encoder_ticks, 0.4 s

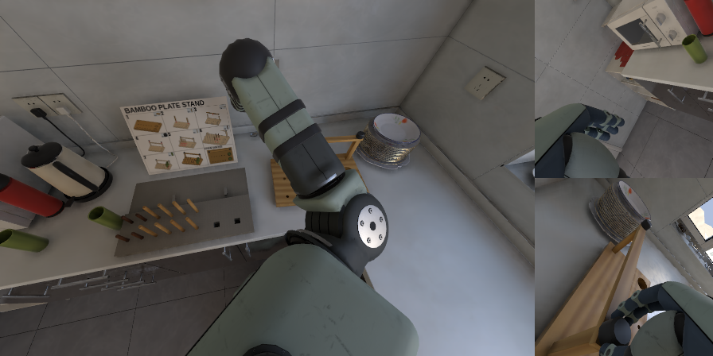R joints 124 7 -24 87 27 -57 102, 417 -474 985, -1 0 -100, -82 -58 0, 23, tips 11 22 104, 20 57 105, 5 57 105, -9 34 53. L joints 157 -8 -58 121 -31 -10 6, 411 456 1154, 0 0 -100, -82 -58 -1, 81, tips 13 10 103, 18 -89 104, 3 -89 105, -11 -90 102. Torso joints 781. Base. Head -48 56. Camera 102 -52 1502, 37 -41 -83, -74 -67 0
3453,2126,1777,3035,2353,1405,3213,23,11,22,104,20,57,105,5,57,105,-9,34,53,3837,1955,1390,3421,1696,1932,2115,81,13,10,103,18,-89,104,3,-89,105,-11,-90,102,781,0,0,2048,1502,2690

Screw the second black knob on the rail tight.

3383,2246,1833,2819,2464,1127,3428,6,16,38,99,19,49,103,4,48,101,-9,34,51,3837,1956,1389,3421,1696,1932,2115,81,13,10,103,18,-89,104,3,-89,105,-11,-90,102,781,0,0,2048,1504,2690
